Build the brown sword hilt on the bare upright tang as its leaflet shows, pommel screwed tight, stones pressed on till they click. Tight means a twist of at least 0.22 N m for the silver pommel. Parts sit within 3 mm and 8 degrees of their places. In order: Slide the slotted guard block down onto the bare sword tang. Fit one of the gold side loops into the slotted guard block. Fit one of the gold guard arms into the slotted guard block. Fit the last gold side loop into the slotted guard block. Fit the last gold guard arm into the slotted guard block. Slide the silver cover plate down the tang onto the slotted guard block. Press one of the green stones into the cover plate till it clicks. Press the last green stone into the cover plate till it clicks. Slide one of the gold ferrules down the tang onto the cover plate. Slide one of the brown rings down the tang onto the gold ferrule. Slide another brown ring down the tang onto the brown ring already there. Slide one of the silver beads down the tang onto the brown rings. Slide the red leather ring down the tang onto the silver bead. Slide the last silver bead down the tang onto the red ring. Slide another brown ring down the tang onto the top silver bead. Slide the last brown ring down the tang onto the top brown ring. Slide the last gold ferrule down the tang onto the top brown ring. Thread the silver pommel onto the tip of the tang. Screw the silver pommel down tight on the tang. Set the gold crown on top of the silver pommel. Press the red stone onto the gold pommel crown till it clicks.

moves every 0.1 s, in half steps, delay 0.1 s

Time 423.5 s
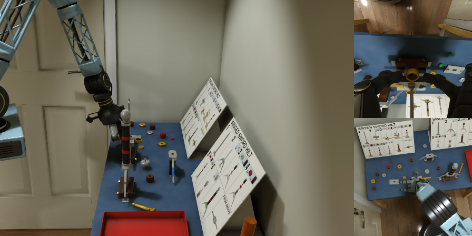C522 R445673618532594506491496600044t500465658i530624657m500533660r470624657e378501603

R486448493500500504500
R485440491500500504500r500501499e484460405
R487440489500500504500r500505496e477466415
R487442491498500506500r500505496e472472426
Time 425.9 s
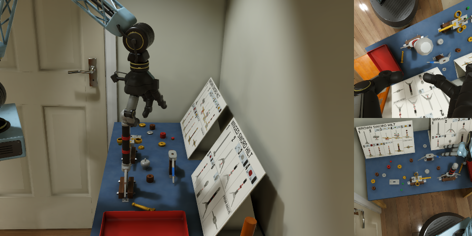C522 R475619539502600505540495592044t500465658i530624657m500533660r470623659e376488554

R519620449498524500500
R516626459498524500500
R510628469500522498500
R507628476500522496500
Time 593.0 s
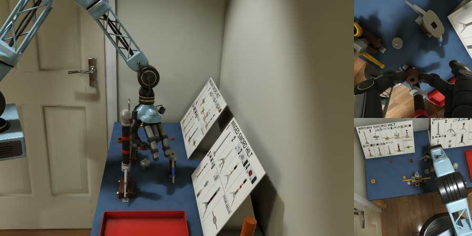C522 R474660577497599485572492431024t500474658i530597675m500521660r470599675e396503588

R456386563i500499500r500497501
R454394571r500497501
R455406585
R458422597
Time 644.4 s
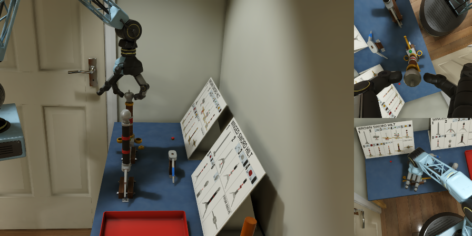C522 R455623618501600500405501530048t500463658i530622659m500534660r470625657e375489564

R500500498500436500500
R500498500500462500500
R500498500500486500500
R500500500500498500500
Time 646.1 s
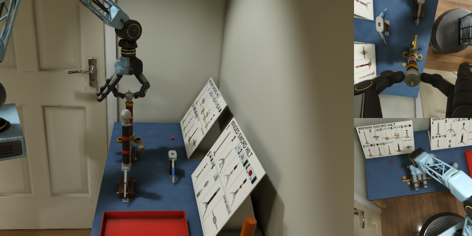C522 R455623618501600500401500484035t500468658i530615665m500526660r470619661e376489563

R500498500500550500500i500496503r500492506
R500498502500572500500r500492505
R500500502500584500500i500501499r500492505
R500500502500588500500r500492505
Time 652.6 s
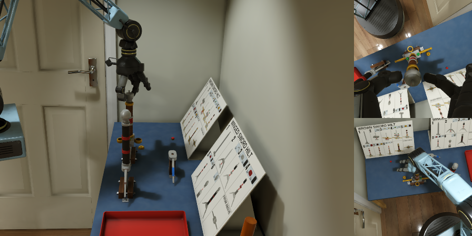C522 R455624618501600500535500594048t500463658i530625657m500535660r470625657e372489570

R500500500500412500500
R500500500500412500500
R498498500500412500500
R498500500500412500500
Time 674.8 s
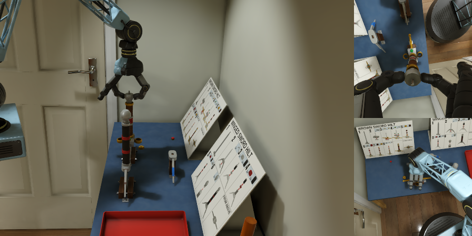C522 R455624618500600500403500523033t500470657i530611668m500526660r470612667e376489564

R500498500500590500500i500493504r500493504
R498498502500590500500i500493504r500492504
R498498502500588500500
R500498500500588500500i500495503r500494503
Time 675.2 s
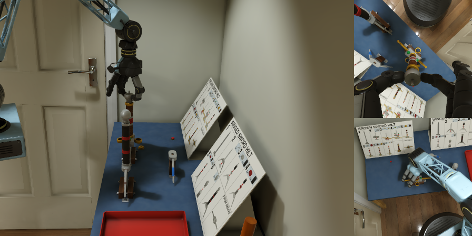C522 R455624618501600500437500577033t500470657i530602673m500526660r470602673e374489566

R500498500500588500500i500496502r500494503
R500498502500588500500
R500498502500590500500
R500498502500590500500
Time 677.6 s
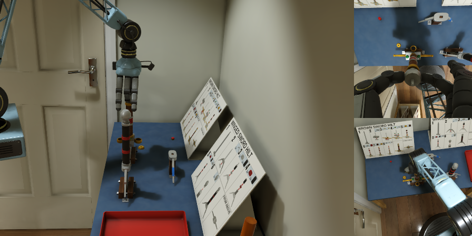C522 R455624618500600500493500400033t500470658i530594677m500526660r470595676e367489580

R500498500498568500500
R500498500500554500500
R500498500500544500500
R500498500500532500500
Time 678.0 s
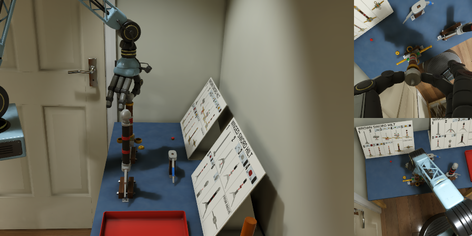C522 R455624618501600500450501414033t500470658i530594677m500527660r470595676e365489582

R500498500500524502500
R500498500500518502500
R500498500500514500500
hold
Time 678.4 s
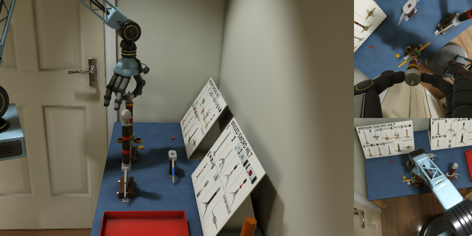C522 R455624618500600500437500422033t500470658i530594677m500527660r470595676e365489583

hold
Rt500510496m500483493
Rt500503499m500494498
Rt500499500m500499500
Rm500500499
Rt500499500m500500499
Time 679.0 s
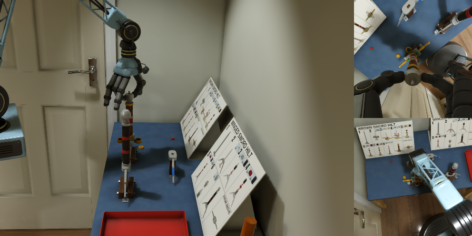C522 R455624618501600500436500423035t500469658i530594677m500528660r470595676e365489583

Rm500500499
Rt500497500m500502500
Rt500494500i500510495m500506500r500510495
Rt500493500i500517491m500507500r500517491
Rt500496500i500521487m500504500r500517491
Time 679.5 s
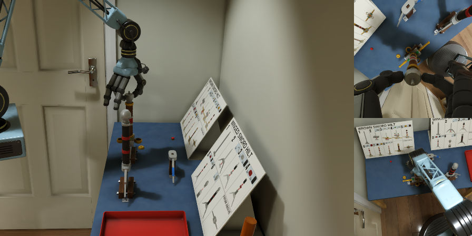C522 R455624618501600500435500424039t500467658i530595677m500530660r470595676e365489583

Rt500499500i500519487r500516489
Rt500501500i500513490m500499500r500514489
Ri500510492r500511491
Rr500508494
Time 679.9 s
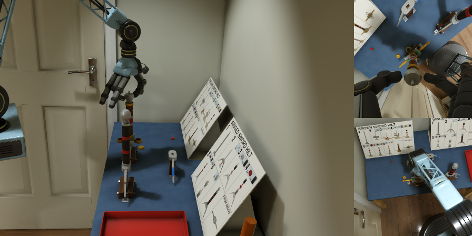C522 R455624618501600500435500424049t500463658i530619662m500535660r470616663e365489583

hold
R500498498t500501500m500499500r500502499
R500488498t500505500i500501499m500495500
R500478500t500508500m500492500
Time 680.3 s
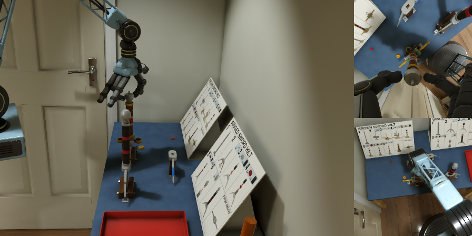C522 R455624618501600500435500424047t500463658i530624658m500534660r470625657e365489583

R500464500t500510500m500495500
R500460500t500506500m500495500
R500468494500502502500t500504500m500495500
R501486484500508504500t500502500m500496500
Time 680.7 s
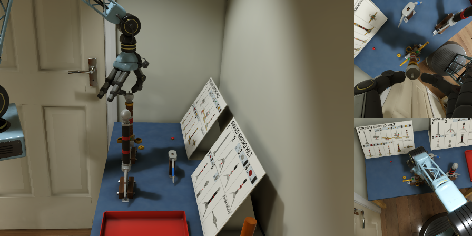C522 R455619618501600500435501424034t500471658i530625657m500528660r470623658e362488580

R504498466502516506500t500498500m500499500
R505504446506526508500t500502499i500497502m500495498r500499500
R506508432509534510500t500500499i500501500m500499500r500501499
R506514432509538512500i500501500m500498499
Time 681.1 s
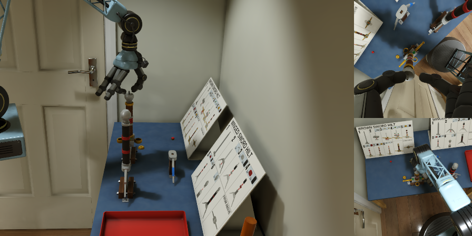C522 R455616613498600501429500429029t500472658i530625657m500524660r470623658e363487577

R505516446509538510500t500501500m500501501r500503497
R504520464511536509500r500505496
R501536478511538509500
R501558488513542509500t500501500m500501500
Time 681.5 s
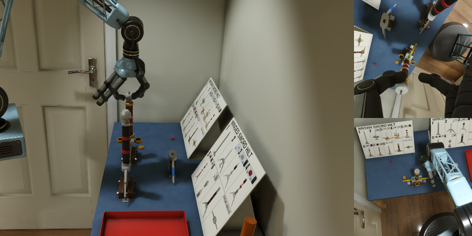C522 R456619600492599511411498454026t500473658i530625657m500523660r470621660e365487575

R502584494514542507500r500501499
R502600496514540505500
R500606498510530503500
R500604502506518502500
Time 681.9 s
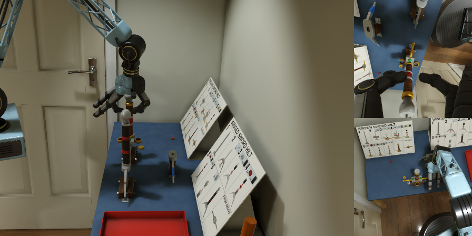C522 R456633598491597522402496478026t500474658i530624658m500523660r470625657e375491579

R499606512504508500500
R497608522
R497598524500500498500
R497582518
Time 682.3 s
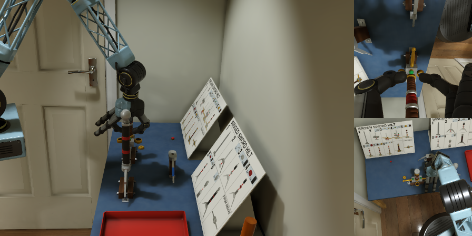C522 R456658601492596527401495490026t500474658i530624658m500523660r470624657e390499587

R497560510
R498544506
R500528504
R500518502
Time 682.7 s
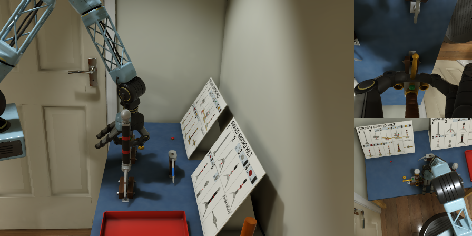C522 R455672603493596526401495490026t500474658i530624658m500523660r470624657e399506591

R500508502
hold
hold
hold
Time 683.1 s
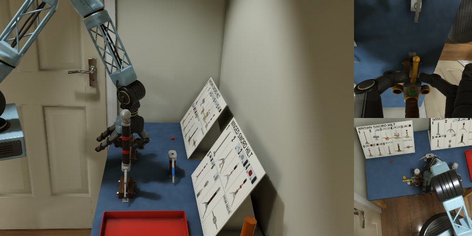C522 R456674604493596526401495490026t500474658i530624658m500523660r470624657e401508592

Rt500504500m500497500
Rt500505500m500495500
hold
Rt500504500m500495500
Rt500503500m500495500
Rt500503500m500495500
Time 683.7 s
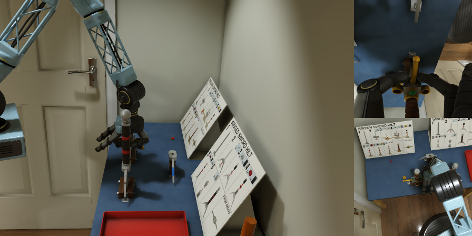C522 R455674604493596526401496490017t500478658i530624658m500519660r470624657e401508591

Rt500503500m500495500
Rt500504500m500501500
Rt500504500m500501500
Rt500504500
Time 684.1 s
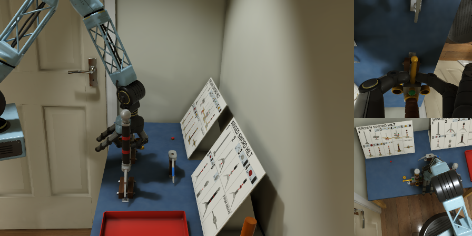C522 R455674604493596527401495490010t500481658i530624658m500515660r470624657e401508591

Rt500500499m500498499
Rt500501499i500499501m500495498r500497503
Rt500500498i500495504r500493506
Rt500501499i500493505m500495498r500493506
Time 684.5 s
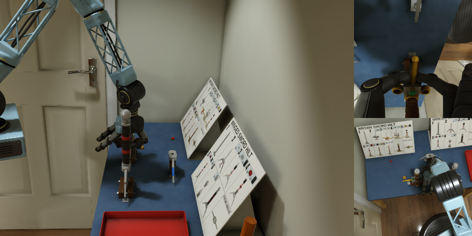C522 R456674604493596526401495490009t500483658i530623658m500516660r470624657e401508591

Rt500502499i500493505r500493505
Ri500492506r500494505
Ri500492505r500494505
Rt500501499i500497502m500498499r500498501
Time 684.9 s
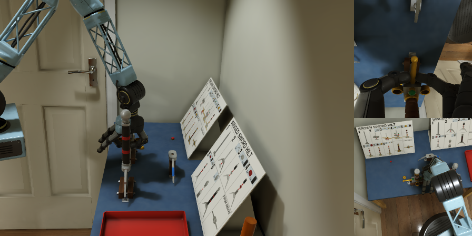C522 R455674604493596526401496490008t500483658i530615664m500515660r470616664e401508591

Rt500499500i500504497m500499500r500502498
R500498500m500501500
Rt500499500
Rt500498500m500501500
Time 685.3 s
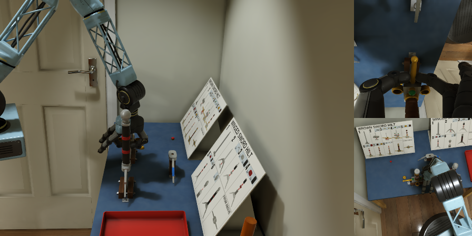C522 R455674604493596526401496490010t500482658i530615665m500515660r470615665e401508591

Rm500502500
Rt500495500m500506500r500501499
Rt500493500i500504497m500507500r500505497
Ri500506495r500506495
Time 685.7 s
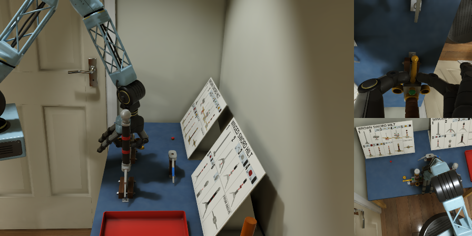C522 R455674604493596526401496490016t500480658i530616664m500519660r470617663e401508591

Ri500507495r500506495
Ri500505496r500504496
Rr500503498
Ri500501499
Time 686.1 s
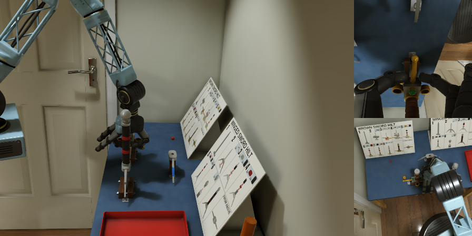C522 R455674604493596526401495490025t500475658i530624658m500523660r470623658e401508591

Rr500501499
hold
hold
R500488496t500497500m500503500
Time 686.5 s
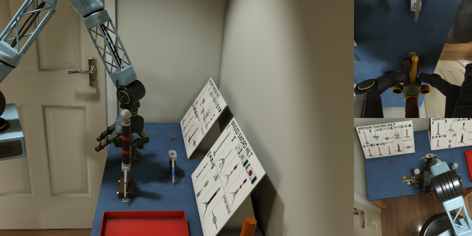C522 R455674604493596526401495490026t500474658i530624657m500523660r470624657e401508591

R502476492t500494500m500507500
R503468490500496500500t500493500
R504470492500492500500t500495500
R508476496500480500500
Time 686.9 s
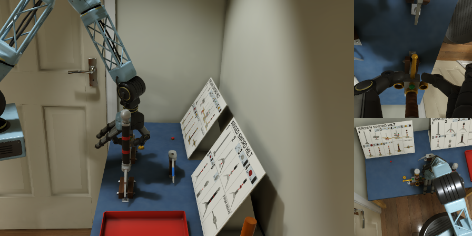C522 R456669602493596526401496488037t500469658i530624657m500529661r470624657e398505590

R512482499500466500500
R524486505498448500500
R537488512498434500500
R548492525498424500500
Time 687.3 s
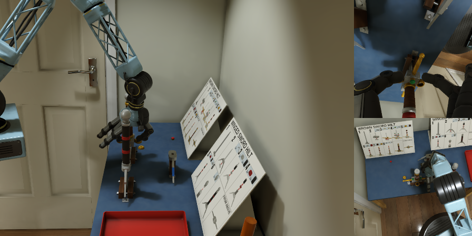C522 R458666602487596524406496466040t500467658i530624657m500530661r470624657e399505590

R550500535498422500500
R549506545498422500500
R545510553498424498500
R536514560498424498500
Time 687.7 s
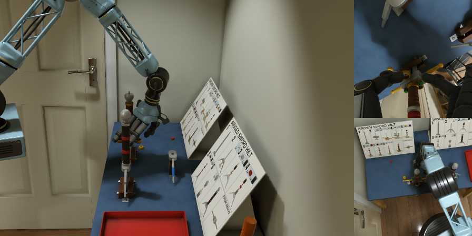C522 R469665610476596510444494417040t500467658i530624657m500530661r470624657e406513596

R526520567500424498500
R512524571500426498500
R502530572500428498500
R488534575500430498500
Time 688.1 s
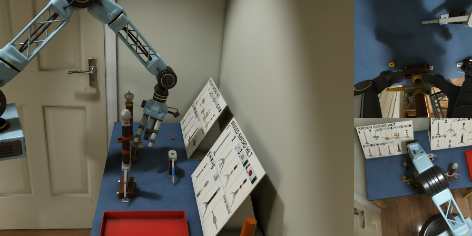C522 R474670623475597495497494400040t500467658i530624657m500530661r470624657e411521604

R478540571500432498500
R468540564502440498500
R465538554502450498500
R470532538500462498500
